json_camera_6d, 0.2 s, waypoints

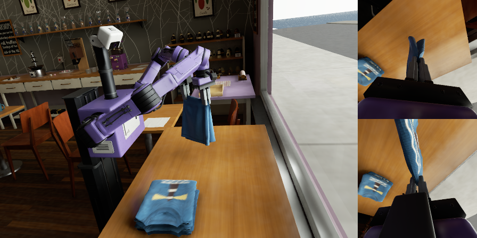R 127 -81 1129, 16 91 38, 80 -34 50, 10. L 37 -116 1247, 15 91 38, 79 -34 51, 7. Base. Camera 1444, -11 -93 -35
{"right": {"position": [0.127, -0.081, 1.129], "rotation": [-0.585, -0.220, 0.780, 0.795, -0.343, 0.500], "gripper": 0.010}, "left": {"position": [0.037, -0.116, 1.247], "rotation": [-0.590, -0.225, 0.775, 0.793, -0.340, 0.506], "gripper": 0.007}, "base": [0.000, 0.000, 0.000]}

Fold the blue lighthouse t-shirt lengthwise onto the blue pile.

{"right": {"position": [0.118, -0.080, 1.116], "rotation": [-0.468, -0.261, 0.844, 0.868, -0.316, 0.384], "gripper": 0.005}, "left": {"position": [0.045, -0.121, 1.245], "rotation": [-0.473, -0.258, 0.842, 0.866, -0.315, 0.389], "gripper": 0.006}, "base": [0.000, 0.000, 0.000]}
